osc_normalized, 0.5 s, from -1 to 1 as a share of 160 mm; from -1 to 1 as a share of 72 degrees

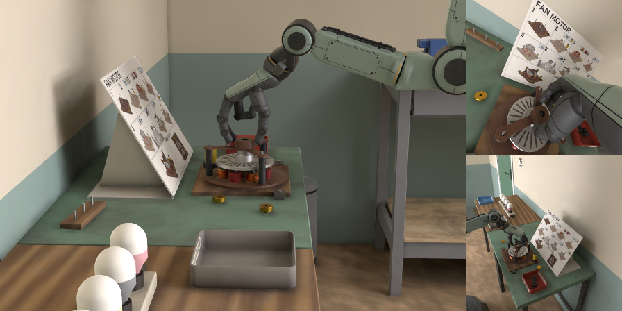R 568 -88 114, 0 0 -100, 93 -37 0, 50, tips 19 22 149, 31 91 150, 8 91 150, -14 48 79. Base. Camera 529 1663 511, 4 -97 -25, -100 -4 -1

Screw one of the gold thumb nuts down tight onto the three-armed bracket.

[-0.051, 0.214, 0.159, 0.001, 0.004, 0.082, 0.13, 0.000, 0.000, 0.000, 0.000, 0.000, 0.000, 0.000, 0.000, 0.000, 0.000, 0.000, 0.000, 0.000, 0.000, 0.000]
